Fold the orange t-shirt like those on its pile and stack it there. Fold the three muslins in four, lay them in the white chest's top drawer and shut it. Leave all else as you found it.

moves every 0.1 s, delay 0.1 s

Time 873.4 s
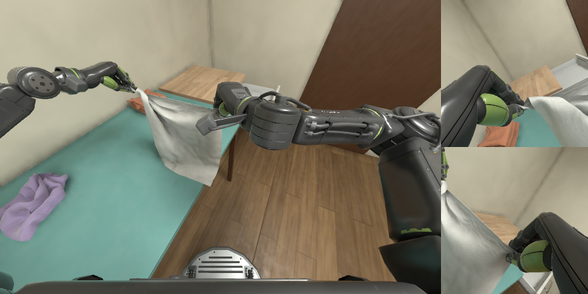C548 R498562343471580552482441579000t514541625i521551626m504552626r488547621l472549609e592552308 L422562379535580549474559423000t515458625i521449626m504451627r487453622l472451609e372557268 E500548

R509515515502500501500 L508515514503500500500e506506512
R509514514502500501500 L509513514503499499500e506506511
R509515514503500501500 L509516515502499499500
R509515515503500501500 L509514515503499499500
R509514515503500500500 L508514515
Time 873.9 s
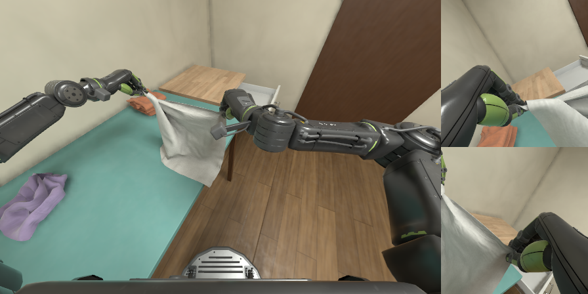C548 R502570352469577556483438576000t514541625i521551626m504552626r488547621l472549609e598559304 L426570388536577553475563426000t515458625i521449626m504451627r487453622l472451609e375560274 E500548

R509514515503500500500 L508514515502500500500
R509514515503500501500 L509514515503499499500
R509515515 L509514515503499499500
R509514515502500501500 L509514515503499500500
R509514515503500501500 L509513515503499500500
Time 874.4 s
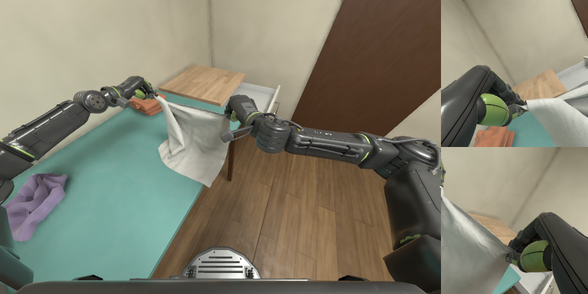C548 R506579362469574559483434573000t514541625i521551626m504551626r488547621l472549609e601566300 L430579397537574557477566429000t515459625i521449626m504451627r487453622l472451609e380566281 E500548

R509514515503500501500 L509513515503499499500
R510513516503500501500e502507496 L509513516503499499500
R510512516504500501500e502507496 L509513516503499499500
R509512516504500501500 L509511516503498499500
R509512516503500501500 L509511517503498500500
